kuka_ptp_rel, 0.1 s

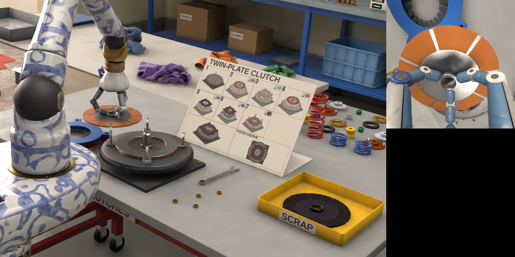R joints -34 35 -11 103 11 44 62, 478 207 126, -1 1 -100, 71 -71 -2, 33, tips 0 -27 132, 18 10 131, -22 12 131. Torso joints 594. Base. Camera -734 -1134 822, 71 60 -37, 66 -75 6

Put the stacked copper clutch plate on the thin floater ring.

PTP_REL {A1 2.44, A2 -0.76, A3 -0.20, A4 1.35, A5 0.01, A6 -0.53, A7 -2.77}
GRIP(18.0)
